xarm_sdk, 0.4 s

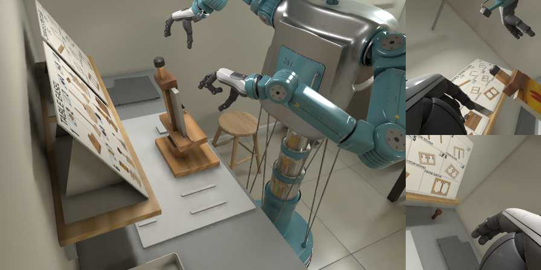R 383 -355 471, 5 -19 -98, 38 -91 20, 90, tips 15 -6 124, 22 99 125, 4 99 125. L 478 7 437, 26 -51 -82, -37 73 -58, 48, tips 15 -4 124, 15 -89 125, 6 -44 74. Camera 957 651 895, -46 -65 -60, -84 55 5
right.set_servo_cartesian([382.9, -354.7, 470.9, 168.7, 1.5, 22.3])
right.set_gripper_position(798)
right.move_thumb(15.1, -6.1, 124.0)
right.move_index(21.6, 99.1, 125.4)
right.move_middle(4.1, 98.9, 125.4)
left.set_servo_cartesian([478.1, 7.1, 437.1, -144.9, 0.0, -153.1])
left.set_gripper_position(422)
left.move_thumb(15.4, -3.7, 124.3)
left.move_index(15.4, -89.0, 125.5)
left.move_middle(6.2, -43.7, 74.4)

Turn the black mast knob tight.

finish()
